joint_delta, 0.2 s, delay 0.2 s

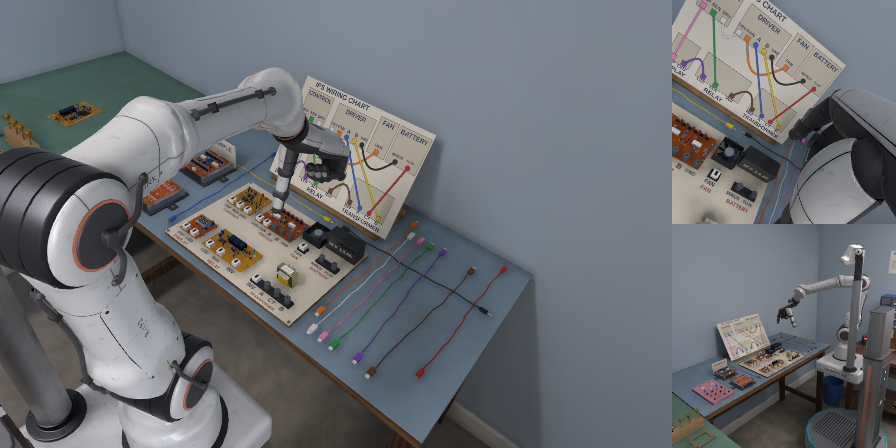R joints -19 -18 124 -30 47 17, 509 130 1102, 0 0 -100, 100 0 0, 99, tips 21 -16 175, 21 148 176, 8 62 106, -14 57 94, -30 55 85. Torso joints 497. Base. Camera -108 -377 1719, 62 42 -66, 63 -77 11

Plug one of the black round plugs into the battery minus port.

R499498501499501500501t500500500i501500500m500500500r500500501l500500500 B527477500
